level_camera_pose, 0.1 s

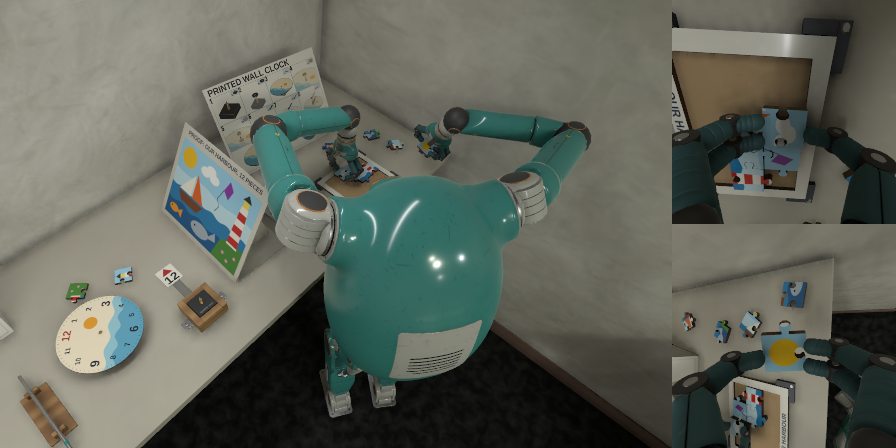R 371 972 1082, -10 87 48, 73 39 -56, 37, tips 0 -27 130, 12 27 130, -12 27 130. L 99 1060 1019, 2 100 -2, -75 3 66, 37, tips 0 28 129, 12 -27 131, -12 -27 131. Base. Camera 1077, 6 80 60, 100 -7 0
R593743520490587548573539444037t500500500i500500500m500500500 L525765505502600498425503566037t500500500i500500500m500500500 B500500500

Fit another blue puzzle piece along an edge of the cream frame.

R593743520490587548573539444023t500505498i500495498m500495498 L525766505502600498425503566023t500496498i500504498m500503499
